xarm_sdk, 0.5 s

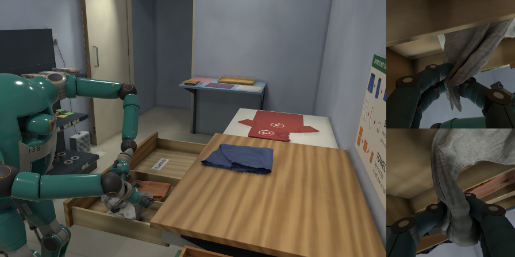R 601 -15 820, 13 73 -67, -89 39 25, 0, tips 0 -7 146, 12 4 147, -12 6 147. L 444 8 810, 7 -85 -52, 96 -8 27, 0, tips 0 8 146, 12 -4 147, -12 -4 147. Base. Camera 1058 -954 1476, -26 91 -33, 96 29 3
right.set_servo_cartesian([601.4, -14.9, 819.8, 159.5, 44.1, -128.4])
right.set_gripper_position(0)
right.move_thumb(0.0, -7.0, 146.1)
right.move_index(11.5, 4.2, 147.5)
right.move_middle(-11.5, 5.7, 147.5)
left.set_servo_cartesian([444.3, 8.2, 810.3, 152.9, 54.2, 62.8])
left.set_gripper_position(0)
left.move_thumb(0.0, 7.7, 145.9)
left.move_index(11.5, -3.9, 147.2)
left.move_middle(-11.5, -4.2, 147.2)
base.move(0.0, 0.0, 0.0)

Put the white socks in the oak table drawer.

right.set_servo_cartesian([603.7, -14.9, 813.3, 157.5, 43.1, -131.4])
right.move_thumb(0.0, 20.0, 129.7)
right.move_index(11.5, -18.7, 135.2)
right.move_middle(-11.5, -16.0, 135.7)
left.set_servo_cartesian([444.1, 8.0, 804.3, 151.2, 52.9, 59.4])
left.move_thumb(0.0, -19.4, 129.5)
left.move_index(11.5, 17.6, 134.9)
left.move_middle(-11.5, 17.9, 134.7)
base.move(-0.1, 0.2, 0.0)
